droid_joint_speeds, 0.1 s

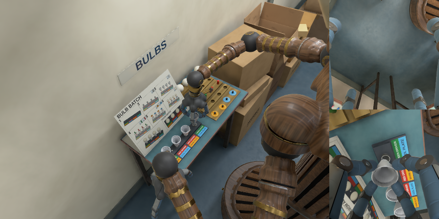R joints 19 70 -93 105 70 -90 -32, 561 83 113, 0 5 -100, -47 88 4, 48, tips 0 -32 179, 34 0 178, 0 35 179, -33 0 178. L joints -66 -66 102 139 82 -116 112, 318 538 261, 0 0 -100, 0 -100 0, 195, tips 0 110 179, 110 0 179, 0 -110 179, -110 0 179. Torso joints 356. Base. Camera 52 723 1219, 48 -40 -78, -74 -66 -11

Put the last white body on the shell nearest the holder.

[-0.01, -0.04, -0.04, -0.01, -0.05, 0.03, 0.01, 0.83, 0.000, 0.000, 0.000, 0.000, 0.000, 0.000, 0.000, 0.000, 0.000, 0.000, 0.000, 0.000, 0.00, 0.00, 0.00, 0.00, 0.00, 0.00, 0.00, 0.00, 0.000, 0.000, 0.000, 0.000, 0.000, 0.000, 0.000, 0.000, 0.000, 0.000, 0.000, 0.000, 0.000, 0.000, 0.000, 0.00]
